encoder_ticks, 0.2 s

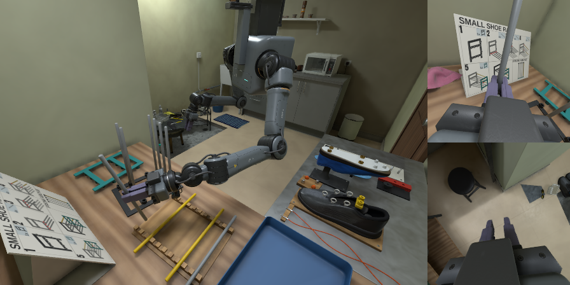R joints -22 8 -9 128 -3 -88 3, 352 -207 45, 30 0 -96, 21 -98 6, 24. L joints 13 32 10 78 -25 -9 34, 686 494 190, 97 -5 -22, -3 -100 8, 10. Torso joints 483. Base. Camera 585 985 644, -29 -81 -51, -95 32 3
1799,2135,1942,3504,2010,1044,2077,24,2197,2409,2158,2935,1761,1940,2434,10,483,0,0,2048

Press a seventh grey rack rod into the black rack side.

1799,2135,1942,3503,2010,1044,2077,24,2219,2419,2140,2882,1714,2062,2409,0,483,0,0,2048
